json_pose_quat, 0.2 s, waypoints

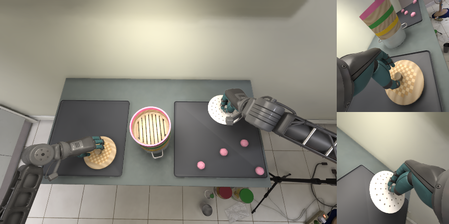R 468 -228 222, 1 0 -100, 99 11 1, 1, tips 16 37 124, 23 48 124, 6 59 126, -10 43 56. L 315 334 75, 0 0 -100, -49 87 0, 47, tips 15 -15 124, 21 -78 125, 3 -77 125, -12 -78 122. Base. Head 0 69. Camera 216 0 817, 36 0 -93, 0 -100 0
{"right": {"position": [0.468, -0.228, 0.222], "rotation": [0.001, 0.667, 0.745, 0.004], "gripper": 0.001, "thumb": [0.016, 0.037, 0.124], "index": [0.023, 0.048, 0.124], "middle": [0.006, 0.059, 0.126], "ring": [-0.010, 0.043, 0.056]}, "left": {"position": [0.315, 0.334, 0.075], "rotation": [0.001, -0.256, 0.967, -0.001], "gripper": 0.047, "thumb": [0.015, -0.015, 0.124], "index": [0.021, -0.078, 0.125], "middle": [0.003, -0.077, 0.125], "ring": [-0.012, -0.078, 0.122]}, "base": [0.000, 0.000, 0.000], "head": [0.000, 1.200]}

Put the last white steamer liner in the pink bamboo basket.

{"right": {"position": [0.460, -0.200, 0.244], "rotation": [0.001, 0.664, 0.748, 0.003], "gripper": 0.000, "thumb": [0.015, 0.044, 0.122], "index": [0.023, 0.047, 0.124], "middle": [0.006, 0.052, 0.123]}, "left": {"thumb": [0.015, -0.016, 0.124], "middle": [0.004, -0.077, 0.125], "ring": [-0.013, -0.079, 0.122]}}
